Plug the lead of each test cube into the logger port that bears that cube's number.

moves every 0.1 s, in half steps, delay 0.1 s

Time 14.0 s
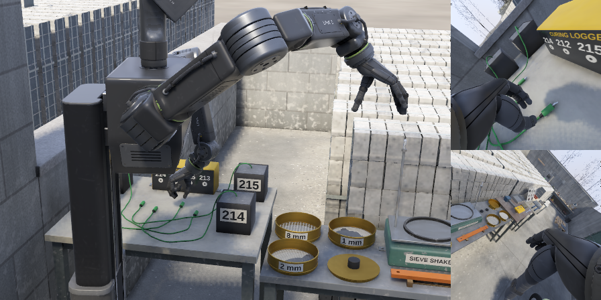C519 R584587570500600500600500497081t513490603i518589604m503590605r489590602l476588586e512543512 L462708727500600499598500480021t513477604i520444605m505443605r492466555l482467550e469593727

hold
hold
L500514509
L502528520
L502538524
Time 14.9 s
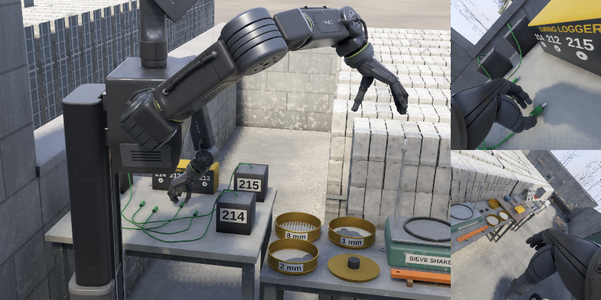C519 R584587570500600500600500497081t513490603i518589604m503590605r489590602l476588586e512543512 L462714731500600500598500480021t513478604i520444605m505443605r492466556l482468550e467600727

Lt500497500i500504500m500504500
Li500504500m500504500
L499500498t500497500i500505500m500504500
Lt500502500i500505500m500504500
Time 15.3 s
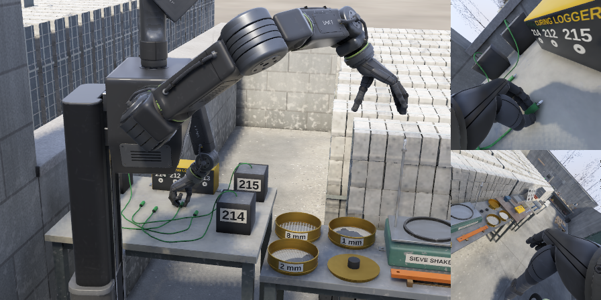C519 R584587570500600500600500497081t513490603i518589604m503590605r489590602l476588586e512543512 L462718731500600500598500480012t513473604i520449605m505449605r492466556l482468550e466603726

Lt500501500i500501500m500501500
Lt500494499i499503499m500502499r500500499l500499499
Lt501486496i499504498m500503498r500500497l501500498
Lt502482494i499507497m500506497l501500498
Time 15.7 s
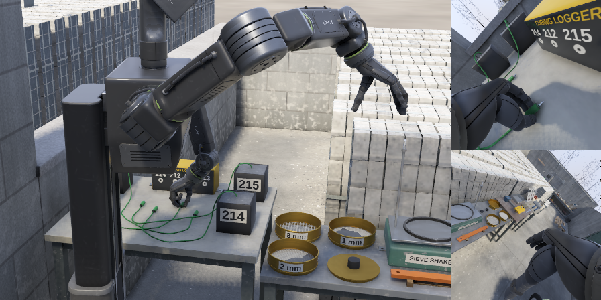C519 R584587570500600500600500497081t513490603i518589604m503590605r489590602l476588586e512543512 L462718731500600500598500480011t513474604i520451606m505451605r492466556l482467550e466603726

Lt502484495l501500498
Li498508497m499507497r500500498l500500498
Lr500500498l500500498
Lr500500498l500500498
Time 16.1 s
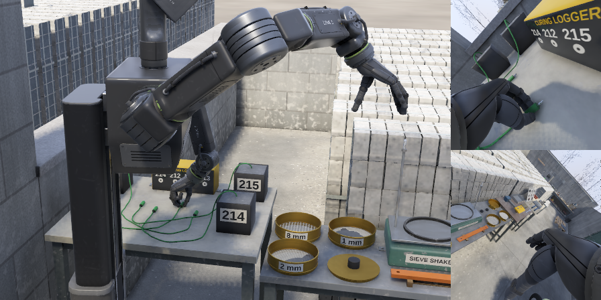C519 R584587570500600500600500497081t513490603i518589604m503590605r489590602l476588586e512543512 L462718731500600500598500480008t513472604i520451605m506451605r492466553l483467548e466603726

hold
L501488502r500500498l500499498
L509466508
L532452523
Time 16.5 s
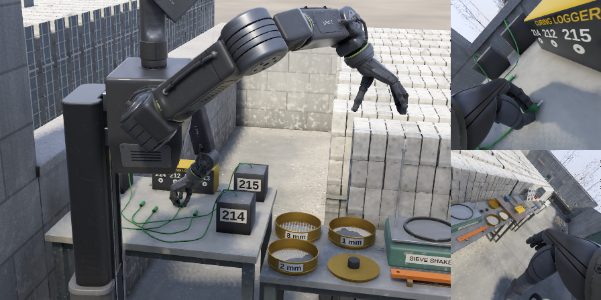C519 R584587570500600500600500497081t513490603i518589604m503590605r489590602l476588586e512543512 L462717731500600500598500480008t513472604i519451605m505451605r492467551l482467545e466603726

L563454542500502500500m500507497r500499498l500499498
L577466555
L576478561
L557486560
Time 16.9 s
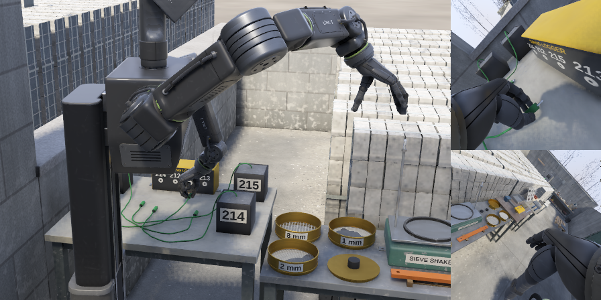C519 R584587570500600500600500497081t513490603i518589604m503590605r489590602l476588586e512543512 L471710737500600500598500479008t513472604i519451605m505451605r492466548l482466543e468598727

L536492555r499499499l500499500
L520496544
L508496526
hold
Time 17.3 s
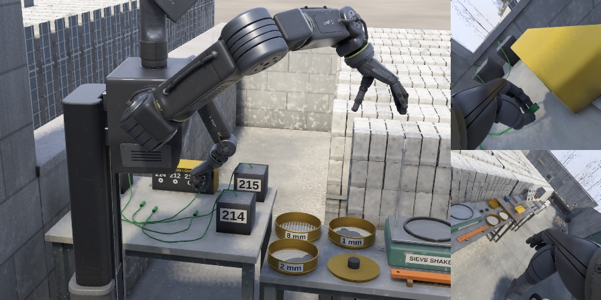C519 R584587570500600500600500497081t513490603i518589604m503590605r489590602l476588586e512543512 L479709746500600499598500479008t513472604i519451605m506451605r492465547l482465543e469600727

hold
hold
hold
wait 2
L498500505
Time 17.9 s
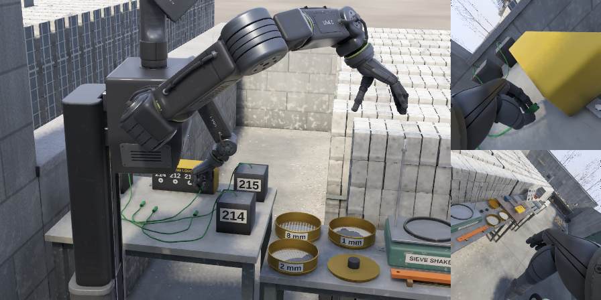C519 R584587570500600500600500497081t513490603i518589604m503590605r489590602l476588586e512543512 L479709748500600500598500479008t513472604i519451605m506451605r491465547l482465543e469601726

L499500514
L501500518
L501498518
L502498515
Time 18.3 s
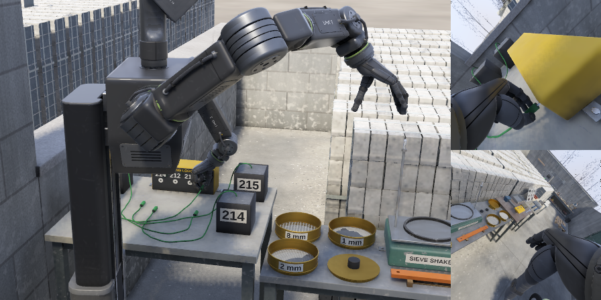C519 R584587570500600500600500497081t513490603i518589604m503590605r489590602l476588586e512543512 L479709750500600500598500479008t513472604i519451605m506451605r491465547l482465543e469602726

L501498513
hold
hold
hold
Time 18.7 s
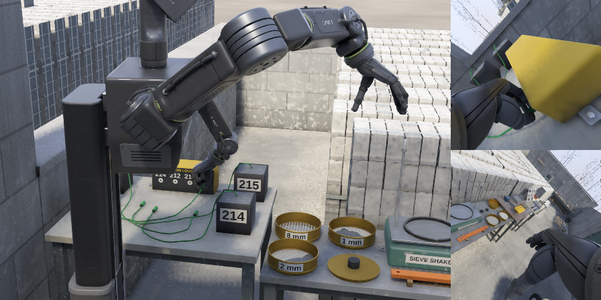C519 R584587570500600500600500497081t513490603i518589604m503590605r489590602l476588586e512543512 L480709752500600500598500479008t512472604i519451605m506451605r491465547l482465543e469602726

hold
L500498509500498500500t503481493i499510497m499509496r500499500
L502498515500496500500t504472487i498514494m499514493
L503498517t505471486i497515494m499515492
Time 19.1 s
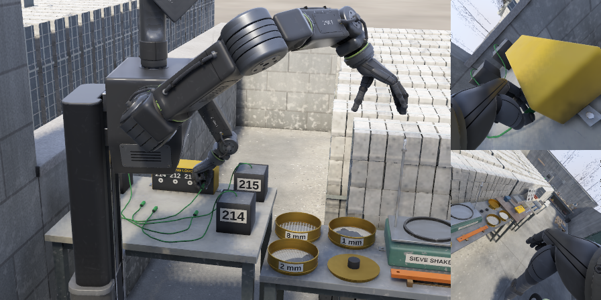C519 R584587570500600500600500497081t513490603i518589604m503590605r489590602l476588586e512543512 L480709753500600500598500480008t512472604i520451605m505451605r491465547l482465543e469603726

L504498519t506470485i497516493m498516491
Lm497516491
Li498516493
L502498512
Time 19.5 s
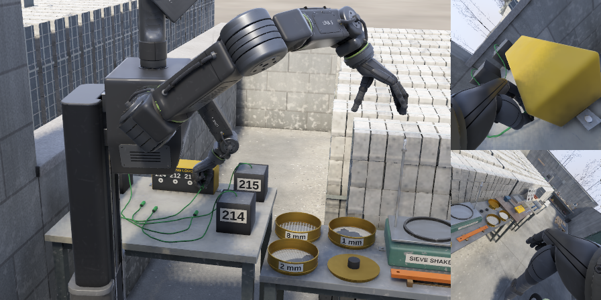C519 R584587569500600500600500497081t513490603i518589604m503590605r489590602l476588586e512543512 L480709754500600499598500481006t510471604i520452605m507451605r491464547l482465543e469604726

hold
hold
Lt510470485m498517491
L501500506t505484494i500509497m499509496
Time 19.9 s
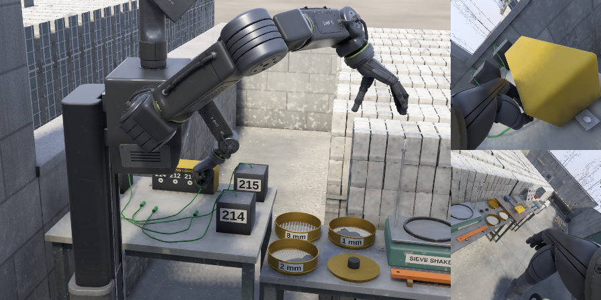C519 R584587570500600500600500497081t513490603i518589604m503590605r489590602l476588586e512543512 L480709754500600499598500481006t509471604i517452605m506451605r491464547l482465543e469604726

L498500501t500499500i501500500m501500500
L497500499t500501500i500499500m501499500
L497500499t500501500i499498500m500498500
L496500493506500499500t500501500i499498500m500498500
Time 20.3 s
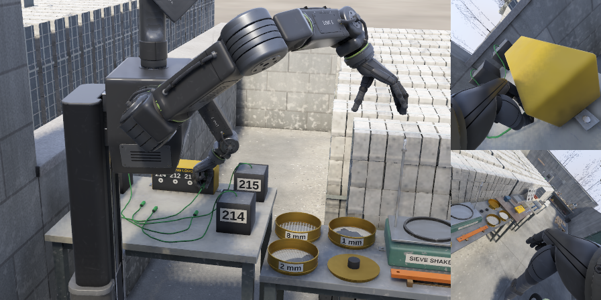C519 R584587570500600500600500497081t513490603i518589604m503590605r489590602l476588586e512543512 L480709755500600499598500481010t509473604i518450606m506450605r491464547l482465543e469604726

L497498486516500496500t501502500i499497500m500497500
L494498478525500495500t502504500i501496500m500496500r500500501l500502502
L493500472531500494500t503503500i502497500r500503503l500501502
L493500472534500495500i502498500m499498500r500502505l501502504
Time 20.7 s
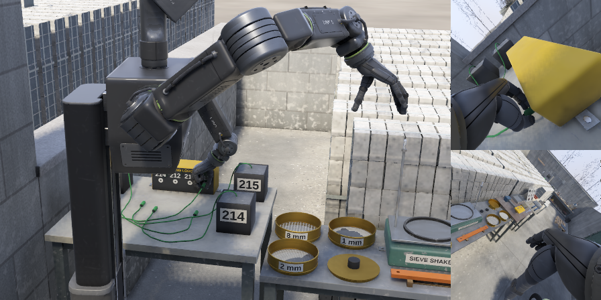C519 R584587570500600500600500497081t513490603i518589604m503590605r489590602l476588586e512543512 L480709753501600507598500481015t510475604i517447606m506447605r491464548l482465543e469602726

L496500472533498493500t502500500i502499500r500501503
L497500479527498494500t501495500i501506500m499505500r500500505l501501505
L498500488i501506500
L498500497i500506500m500505500
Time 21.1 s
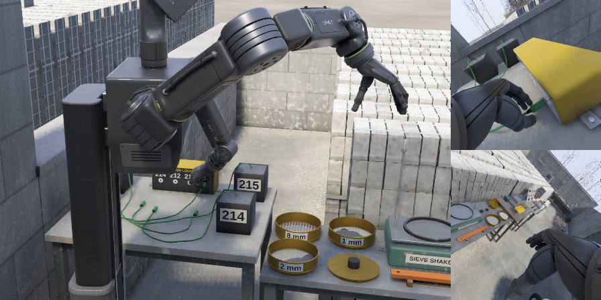C519 R584587570500600500600500497081t513490603i518589604m503590605r489590602l476588586e512543512 L480709750505596526598500482014t512475604i520448606m505447606r491466554l482467549e468602726

Lt500496500i500507499m500505499
Lm500505500
L499498498t500501500i500501499m500505500
Lm500505500
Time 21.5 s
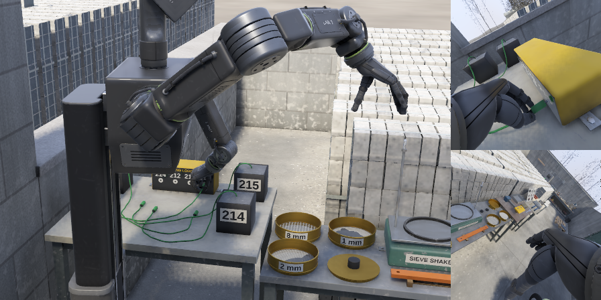C519 R584587570500600500600500497081t513490603i518589604m503590605r489590602l476588586e512543512 L479709750505596528598500482006t512472605i521452606m505454605r491466555l482467550e468602726

Lt500496499i499504499m500500499
Lt501491498i499506499m500501499r500500499l500500499
Lt501487497i498508498m500503498r500500497l500500498
Lt501487496i498509497m500504498
